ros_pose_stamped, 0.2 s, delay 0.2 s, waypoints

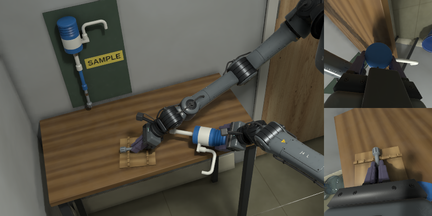R 786 -185 805, 70 -17 -69, -24 -97 0, 11. L 476 -64 860, 33 -66 -67, 51 73 -46, 68. Base. Camera 902 807 1947, -17 -70 -69, -95 30 -7
right_pose: {position: {x: 0.7859, y: -0.1852, z: 0.8049}, orientation: {x: 0.913, y: -0.113, z: 0.388, w: 0.047}}
right_gripper: {position: 0.0106}
left_pose: {position: {x: 0.4758, y: -0.0635, z: 0.8597}, orientation: {x: 0.196, y: 0.894, z: -0.313, w: 0.256}}
left_gripper: {position: 0.0681}
base: {forward: 0.0000, left: 0.0000, turn_left: 0.000}

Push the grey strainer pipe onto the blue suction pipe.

right_pose: {position: {x: 0.7860, y: -0.1883, z: 0.8259}, orientation: {x: 0.914, y: -0.113, z: 0.387, w: 0.047}}
right_gripper: {position: 0.0000}
left_pose: {position: {x: 0.4757, y: -0.0635, z: 0.8601}, orientation: {x: 0.196, y: 0.893, z: -0.314, w: 0.257}}
left_gripper: {position: 0.0581}
base: {forward: -0.0001, left: 0.0000, turn_left: 0.000}
